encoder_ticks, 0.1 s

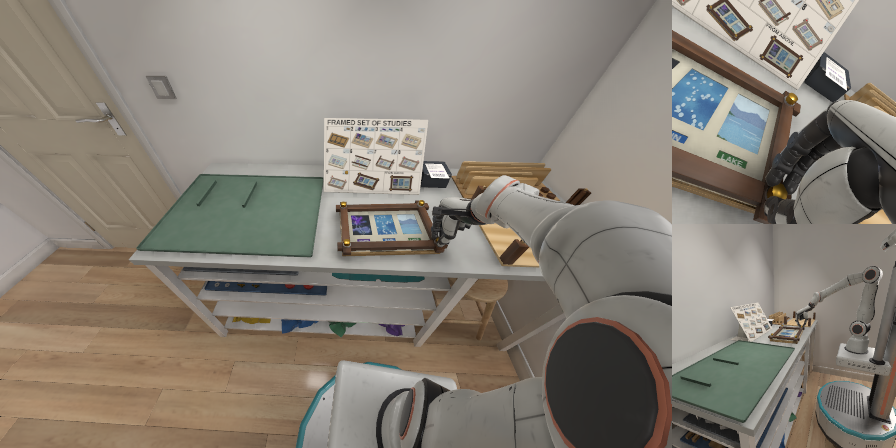R joints 18 -9 126 13 34 -42, 540 -92 69, -1 0 -100, 100 -1 -1, 11, tips 21 48 176, 34 79 177, 9 82 177, -15 61 80, -31 60 73. Torso joints 340. Base. Camera 21 168 609, 70 10 -71, 15 -99 0
2253,1944,3487,2197,2430,1575,11,21,48,176,34,79,177,9,82,177,-15,61,80,-31,60,73,340,0,0,2048

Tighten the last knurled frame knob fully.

2212,1927,3501,2024,2395,1858,0,23,69,169,31,67,173,9,69,171,-15,61,80,-31,60,72,340,0,0,2048
